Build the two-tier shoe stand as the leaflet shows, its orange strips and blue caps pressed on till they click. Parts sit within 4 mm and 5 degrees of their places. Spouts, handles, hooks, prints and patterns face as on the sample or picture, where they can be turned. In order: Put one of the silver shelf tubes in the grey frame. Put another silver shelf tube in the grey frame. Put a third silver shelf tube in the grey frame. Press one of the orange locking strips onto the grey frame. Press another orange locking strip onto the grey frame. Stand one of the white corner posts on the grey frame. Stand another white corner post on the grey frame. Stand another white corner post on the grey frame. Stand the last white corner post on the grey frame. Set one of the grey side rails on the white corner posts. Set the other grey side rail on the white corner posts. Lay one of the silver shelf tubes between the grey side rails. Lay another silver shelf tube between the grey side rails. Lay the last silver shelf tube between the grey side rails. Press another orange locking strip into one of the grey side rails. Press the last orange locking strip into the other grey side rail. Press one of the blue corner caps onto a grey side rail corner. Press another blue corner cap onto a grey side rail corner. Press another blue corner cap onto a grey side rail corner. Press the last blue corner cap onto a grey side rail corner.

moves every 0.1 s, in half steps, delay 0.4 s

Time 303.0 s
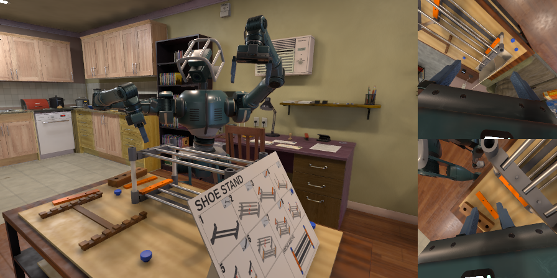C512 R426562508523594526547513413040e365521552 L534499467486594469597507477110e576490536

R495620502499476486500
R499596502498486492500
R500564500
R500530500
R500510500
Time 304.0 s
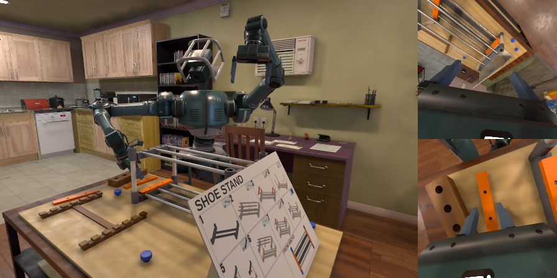C512 R419603513530588536576500435040e364530553 L534499467486594469597507477110e575490536

R509524509e502498492
R506518506
R505510503
hold
hold
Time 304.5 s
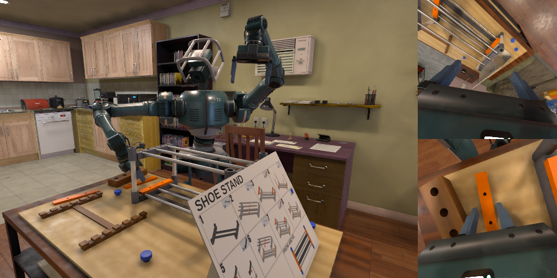C512 R421608515530588536576500435040e365530552 L534499467486594469597507477110e575490536

R500500500
R500500500500500500460
hold
hold
hold
hold
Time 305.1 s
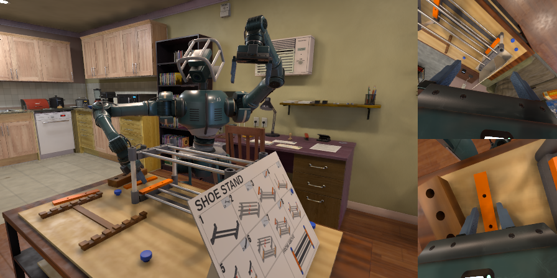C512 R421609515530588536576500435036e365530552 L534499467486594469597507477110e576490536

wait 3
R500482500
R500464500
R500448500
R500436500500498500500
R500408500
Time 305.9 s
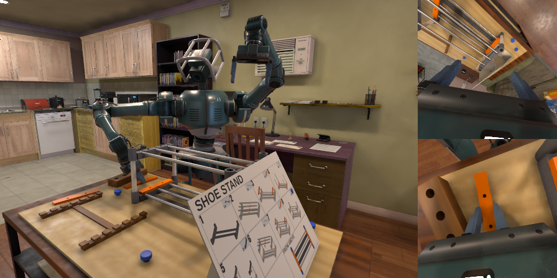C512 R421608515530588536576500435026e365530552 L534499467486594469597507477110e576490536

R501384498500496500500
R506372494500494500500
R511372488
R524378472503494499500e517468461
R540388456503494499500e529458438
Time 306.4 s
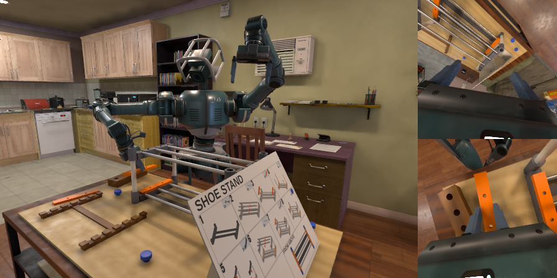C512 R421588515530589535577500436026e363528557 L534499467486594469597507477110e576490536

R559412434500494500500e549448415
R571434420500496500500
R578454411500496500500
R576474416
R553504440
